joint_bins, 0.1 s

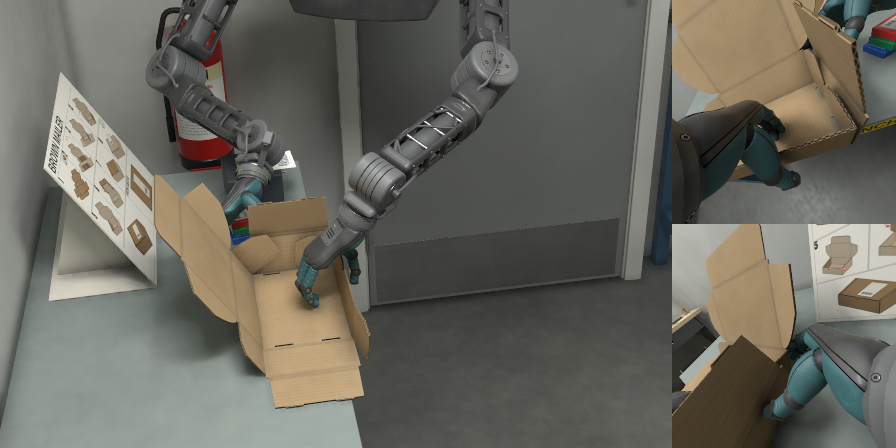R joints 36 24 -63 91 -10 -58 145, 638 -34 877, 57 61 -54, 65 -74 -15, 85, tips 15 -3 124, 21 97 125, 4 96 125, -12 97 122. L joints 58 17 -57 47 74 -61 -35, 674 127 842, -14 5 -99, -60 79 13, 66, tips 14 -8 124, 21 -93 125, 4 -84 124, -13 -90 122. Torso joints 382. Base. Camera 2157 675 1897, -81 -29 -51, -31 95 -5

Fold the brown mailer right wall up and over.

127 124 127 127 122 125 130 222 128 128 128 128 128 128 128 128 128 128 128 128 127 129 128 130 128 128 129 192 128 128 128 128 130 128 128 128 128 128 128 128 128 128 128 128
